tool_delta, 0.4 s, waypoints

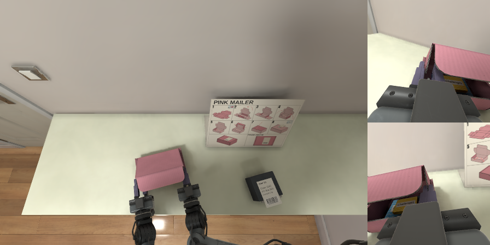R 0 817 94, -23 13 96, 97 1 23, 2. L -199 817 50, -23 13 97, 97 -2 23, 24. Base. Head -12 68. Camera 927, 0 92 38, 100 0 0

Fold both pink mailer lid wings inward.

R500501500500501501498 L514471474476480518476 B500500500
